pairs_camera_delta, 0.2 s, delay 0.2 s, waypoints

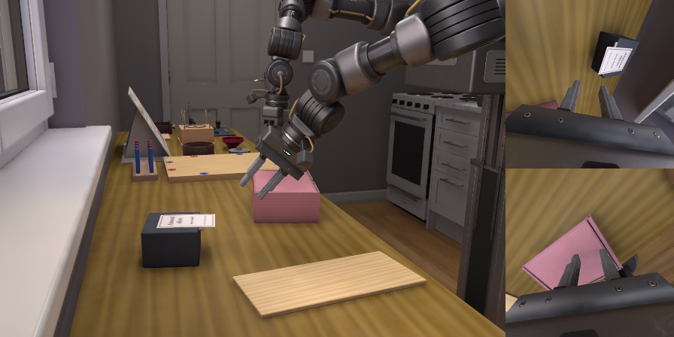R 59 -56 1330, -6 97 23, 35 -20 91, 36. L 3 38 978, -61 73 30, -79 -58 -20, 36. Camera 1206, 0 -97 -23

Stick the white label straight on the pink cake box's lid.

R: position x=-28 y=-7 z=+31 rotation rx=+0.8 ry=-19.5 rz=-7.7 grip=-1 | L: position x=-38 y=+30 z=-16 rotation rx=-3.3 ry=-5.0 rz=+9.3
